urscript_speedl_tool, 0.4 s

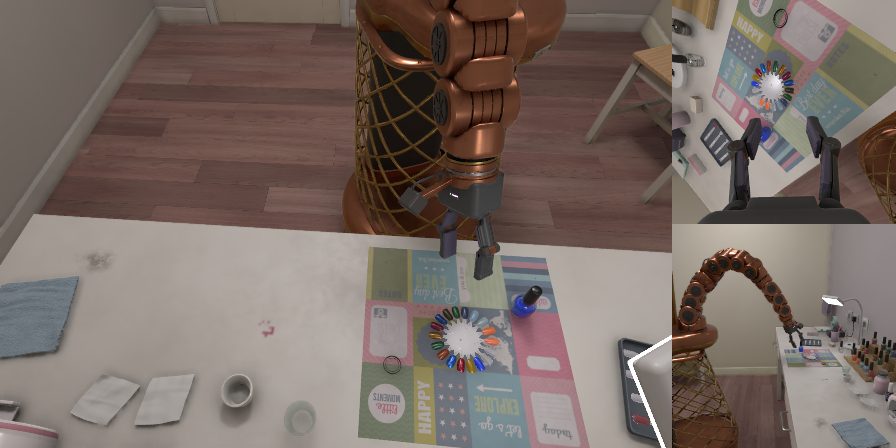R 171 516 297, 7 89 -45, -49 42 76, 57. Camera 614, -3 82 58, 100 3 0

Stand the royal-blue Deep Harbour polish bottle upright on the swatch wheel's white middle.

speedl(in_tool([-0.080, -0.068, -0.017, -0.23, -0.01, -0.67]), a=5)
rq_move(101)
